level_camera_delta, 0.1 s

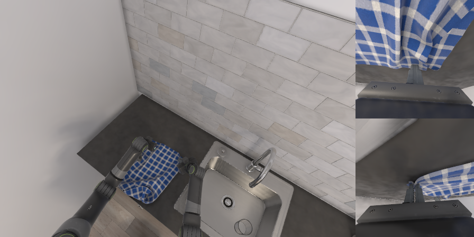R 78 1079 420, -35 73 58, -85 1 -52, 4. L -106 1067 522, 20 87 45, -91 0 41, 0. Camera 1267, 5 83 56, 100 -6 0

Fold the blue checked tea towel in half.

R500499499499500500502 L500513500500500500501
